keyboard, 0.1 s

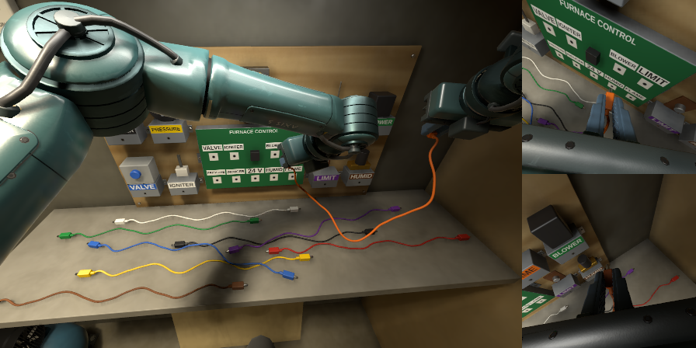R 340 169 389, 20 68 70, 95 3 -30, 12. L 63 259 419, -32 69 65, 90 1 43, 12. Base. Head 0 35. Camera 479, 0 58 81, 100 0 0

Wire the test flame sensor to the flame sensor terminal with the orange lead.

R> a15 f1 s2 q4 x12 L> d8 f14 w5 e3 x12
